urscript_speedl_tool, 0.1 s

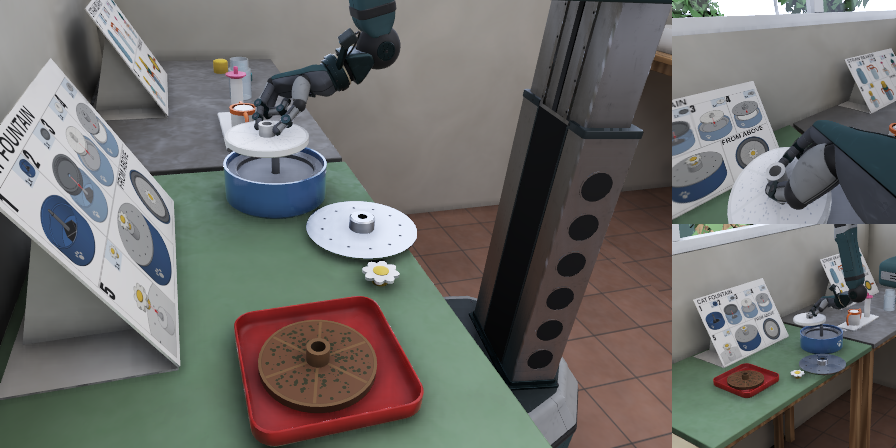R -100 304 842, -38 62 -69, -88 0 48, 12, tips 15 27 124, 15 64 125, 7 44 63. Camera 465, 2 50 86, 100 -4 0

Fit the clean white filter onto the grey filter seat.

speedl(in_tool([-0.117, 0.059, -0.090, -0.25, 0.00, 0.14]), a=5)
rq_move(255)
set_thumb([0.000, 0.000, 0.000])
set_index([0.000, 0.000, 0.000])
set_middle([0.000, 0.000, 0.000])
